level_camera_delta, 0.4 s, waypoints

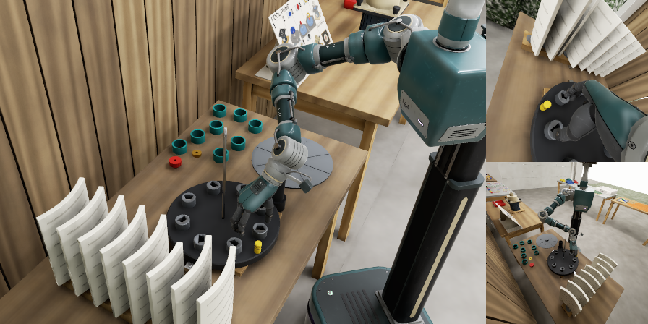R 72 993 918, 0 100 -1, -85 -1 -53, 72, tips 15 3 125, 24 90 126, 7 90 125, -10 40 66, -22 39 60. Base. Camera 1801, 3 64 76, 100 -4 0

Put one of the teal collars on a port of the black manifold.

R496505603500551500501t500500500i500500500m500500500r500501500l500500500 B500500500
